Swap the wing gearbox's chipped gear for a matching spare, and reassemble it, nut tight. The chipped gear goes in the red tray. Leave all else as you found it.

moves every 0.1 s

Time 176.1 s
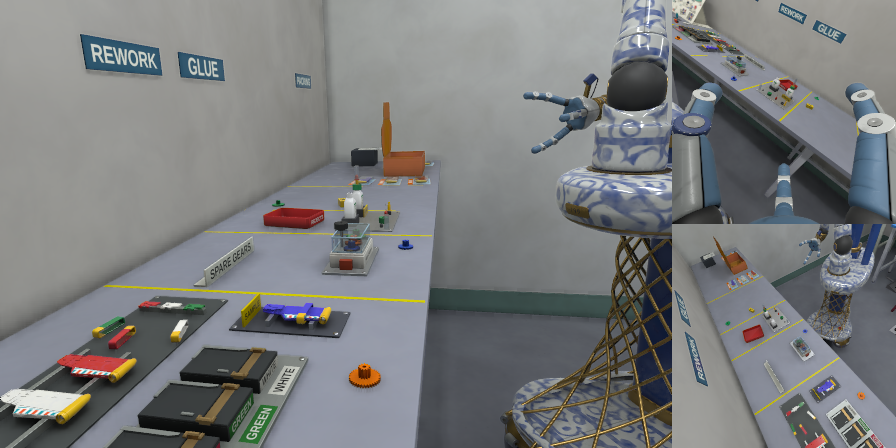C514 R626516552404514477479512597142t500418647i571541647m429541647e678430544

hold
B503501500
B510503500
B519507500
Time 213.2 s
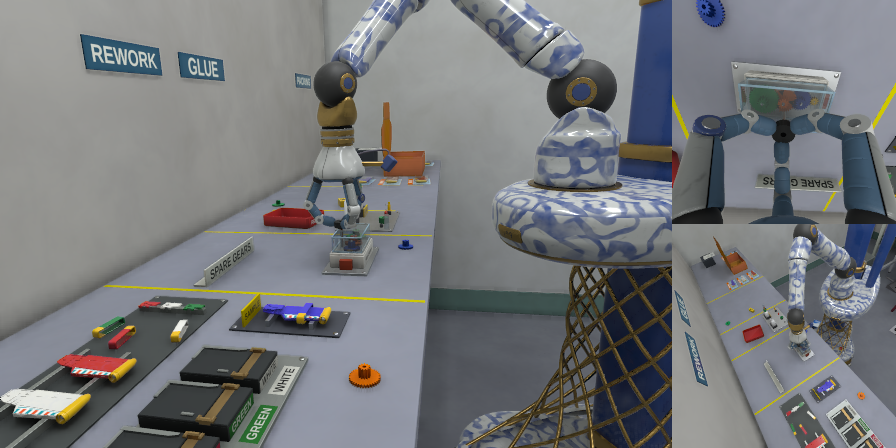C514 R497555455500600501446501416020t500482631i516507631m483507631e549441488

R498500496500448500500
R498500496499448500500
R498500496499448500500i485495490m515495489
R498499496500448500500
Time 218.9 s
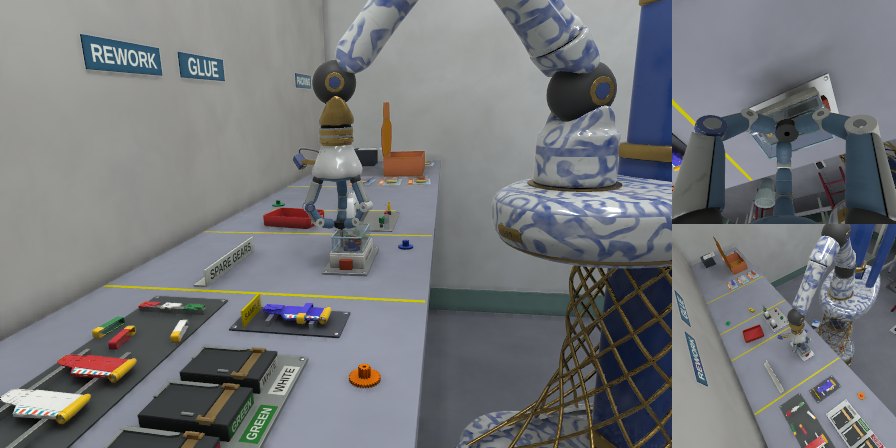C514 R496554454500600501591500541025t500480632i519511633m483510633e553435456

R500501499500464500500t500505496i491494493m509495493
R500501499500455500500t500510493i485491488m514492489
R499500499500450500500i485491489m514492490
R499499499500448499500t500506496
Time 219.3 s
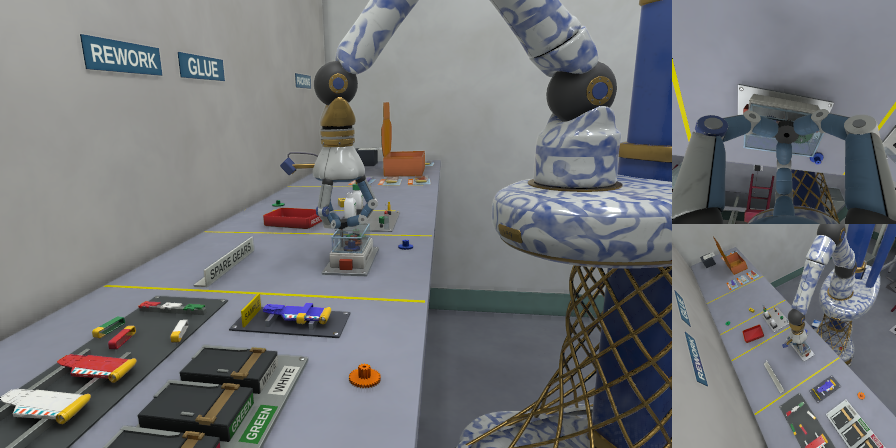C514 R497555454500600501544500590020t500484629i517510631m484509630e553435461

R498499499500447499500
R498499499500448500500
R498499499500448500500
R497499499500447500500
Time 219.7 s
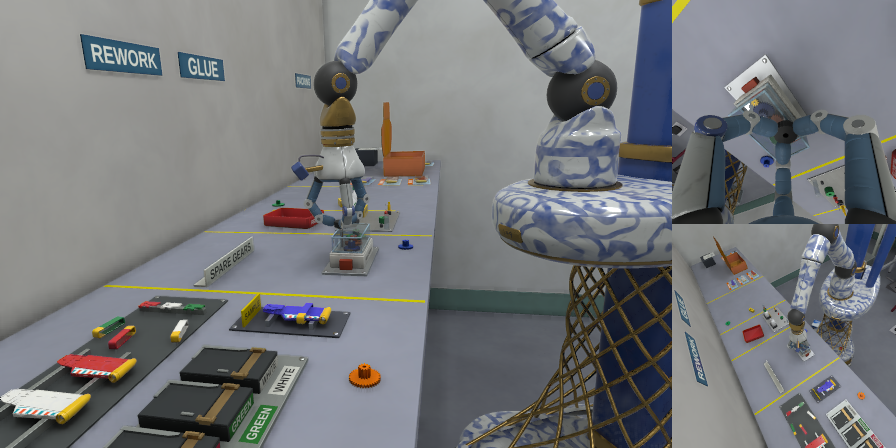C514 R497555455500600501468499595020t500484629i516510631m483508631e552435466

R497499498500447500500i487492491e498503519
R497499498500448500500m516494489
R497499498499448500500
R498500497499447500500
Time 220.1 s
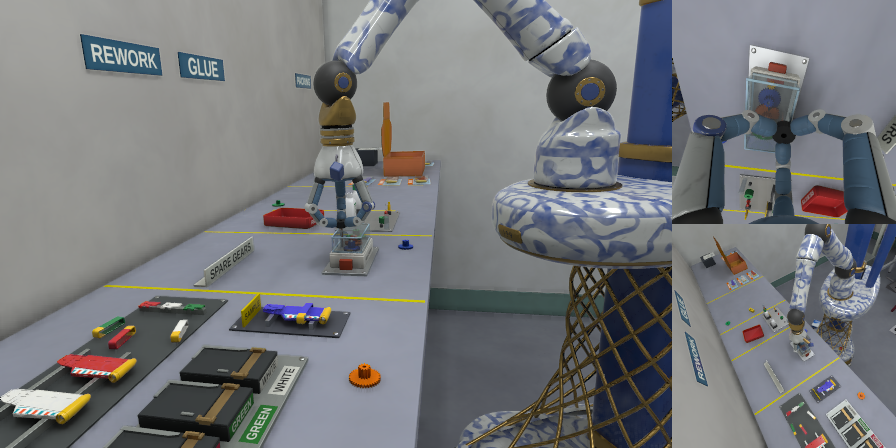C514 R497554455500600501415500553020t500483630i515508630m483509631e552436474

R498500498500448500500i489495492m515493489
R498500497500448500500
R498500497500448500500
R498500497500448500500t500509495i489497493e497507519
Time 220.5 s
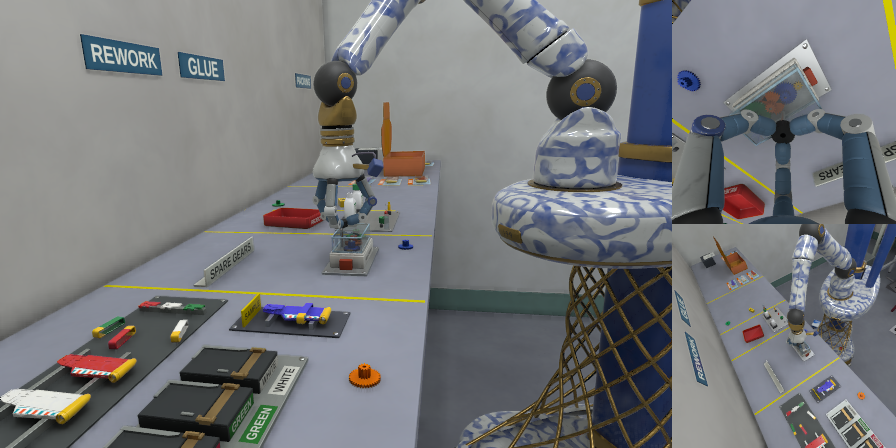C514 R497555455500600500405500469020t500481630i515507630m483508630e551438480

R498499497500448500500
R498499497500447500500
R498500497500447500500
R498500497500448500500
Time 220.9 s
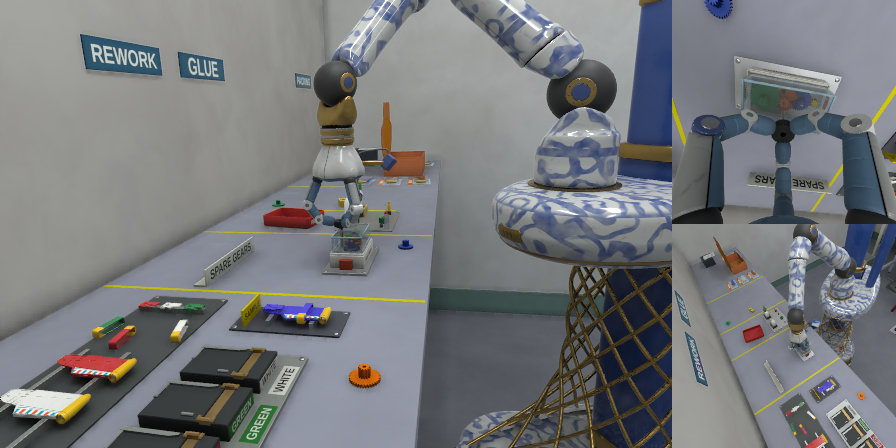C514 R497554455500600500446500416020t500481630i516507630m484508630e550441488

R498500497500448500500i488498493m513493491e496511518
R498500497500448500500
R499500497500448500500
R499499497500448500500
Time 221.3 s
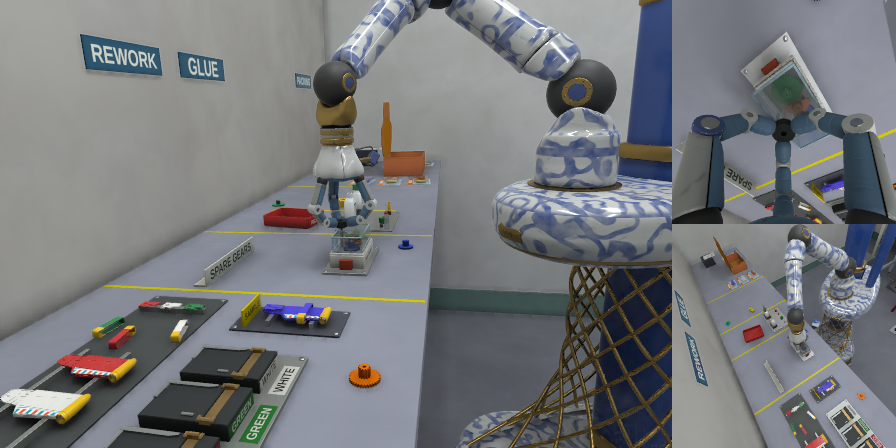C514 R496554455500600500521500402020t500481631i517507631m485507630e548445495

R499499497500447500500t500510494i486498492m511493492e497513517
R499498497500448500500
R499498497500448500500
R499499497500447500500e497514515
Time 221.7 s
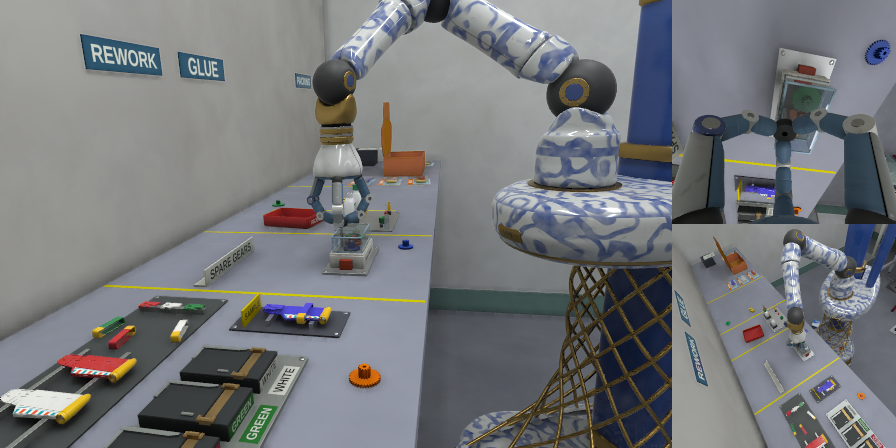C514 R496554455500600500589500454020t500482630i517509631m485508630e548450502

R499499498500450500500
R499499498500459500500
R499500498500470501500
R499500498500484501500t500507495i485494491m511492490
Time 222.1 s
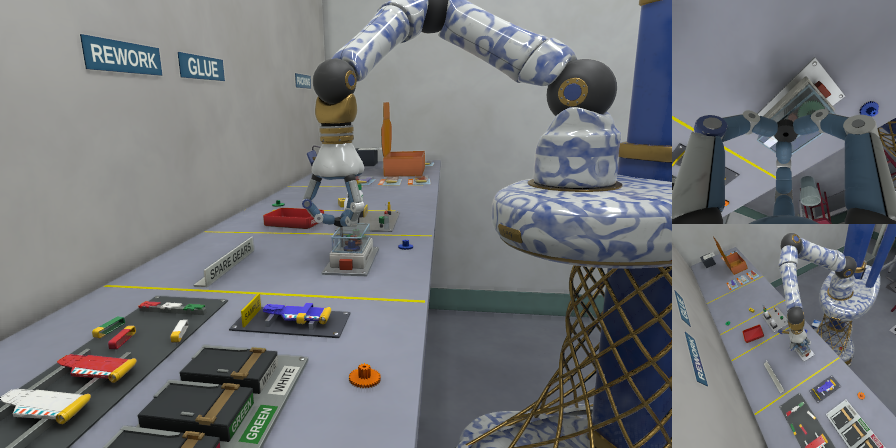C514 R496553455500600500600500507020t500483630i517510631m485508630e547455507

R499500498500495500500
hold
hold
R499499498
R499498498
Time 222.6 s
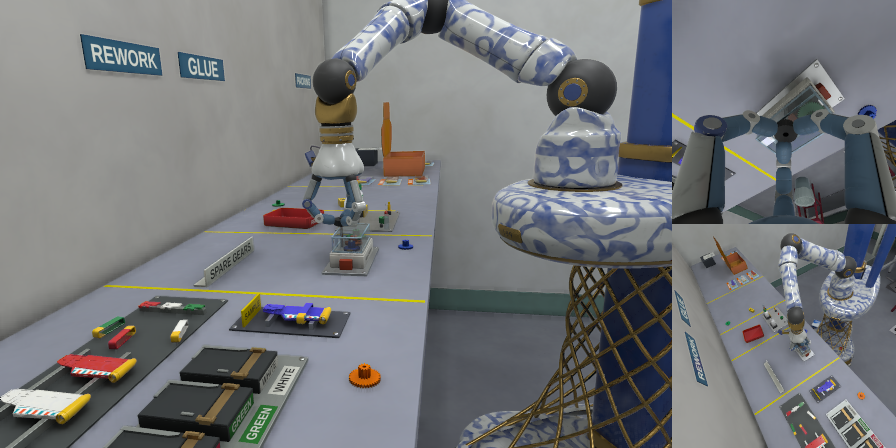C514 R496553455500600501600500508020t500483630i517510631m485508630e547455507

hold
R500499498
hold
Rt500508495i487495492
hold
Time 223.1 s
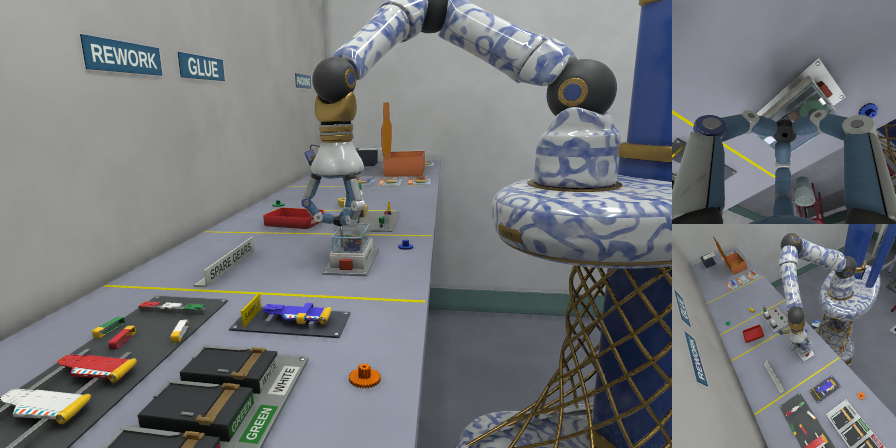C514 R496553454500600501600500508020t500483630i516510631m484508630e547455506

hold
Rt500504497i493497496m507496495
R500501500500502500500t500499500i499500500m501500500e500503503
R500501500500504500500i501500500m499500500
R500501501500509500500t500498500i502501500m499501500
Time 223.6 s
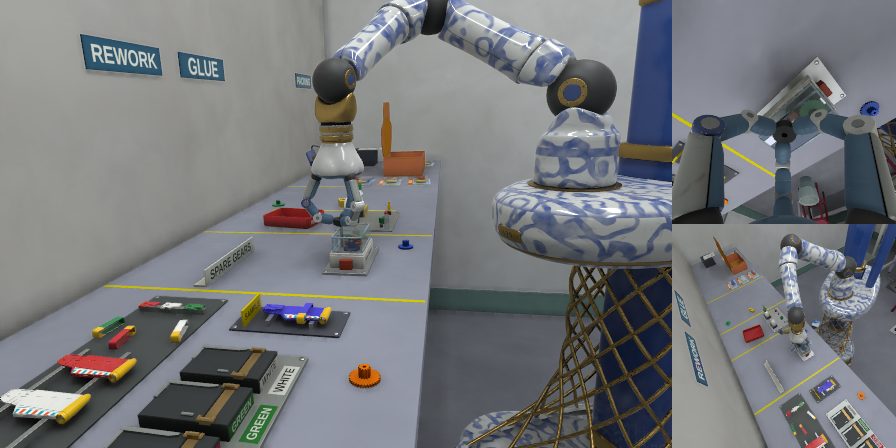C514 R496553454500600500600500504022t500482630i517510631m482508631e547456507

R500501500500527500500t500498500i502502500m499501500
R500501500500545500500t500497500i502502500m498501500
R500500500499553500500t500497500i502502500m498501500
R500499500499554500500m498501500e503487487
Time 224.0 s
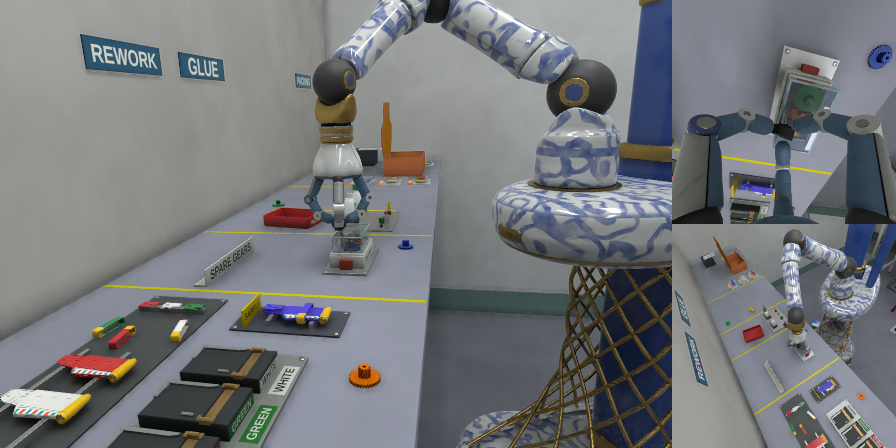C514 R496553454500600500582500442028t500478630i519512631m481510631e548451502

R500499500500555500500t500497502i502501501m498502501
R500500500500555500500
R500500500500555500500t500498502i502500501m499502501
R500500500500555500500m499502501e502490485
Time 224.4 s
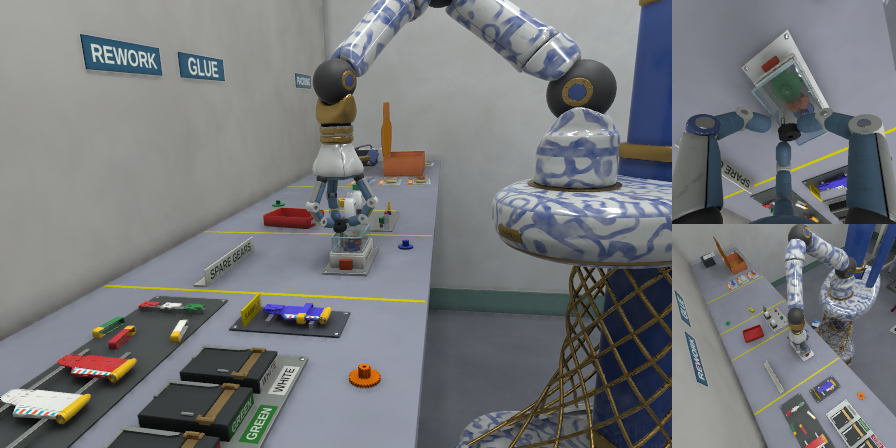C514 R496554454500600501513501401032t500476632i521512632m479511632e549445495

R500500500499554500500i501500501
R500500500499554500500
R500499500500554500500
R500500500500555500500
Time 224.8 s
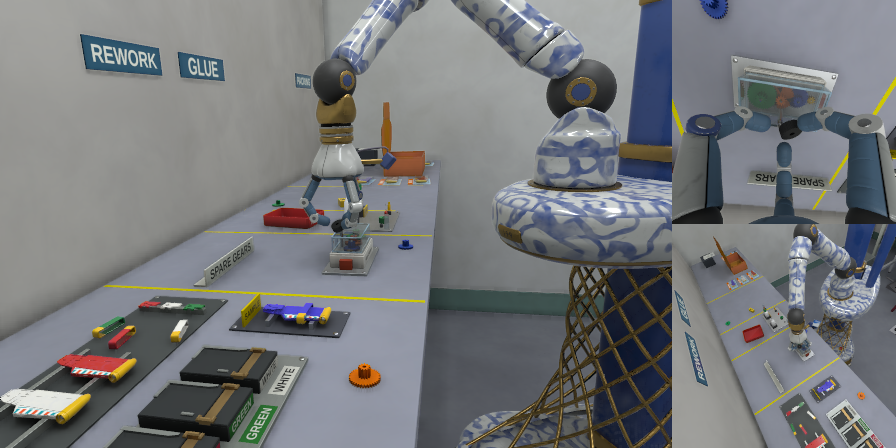C514 R496554454500600500436500423033t500475632i522512633m479513632e550441488

R500500500500554500500
R500500500500554500500e502494485
R500500500500555500500
R500500500499555500500
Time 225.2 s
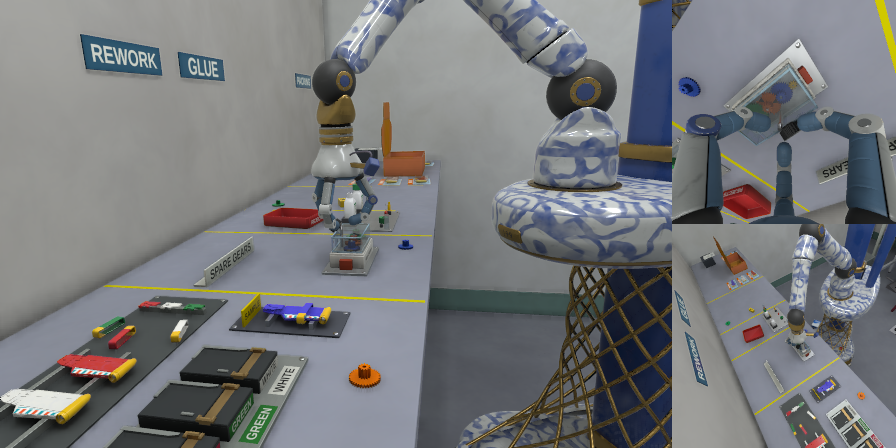C514 R496554454500600500400500495034t500475632i522512633m479513632e551438480

R500500500499554500500
R500500500500554500500
R500499500500554500500
R500500500500554501500e502496486
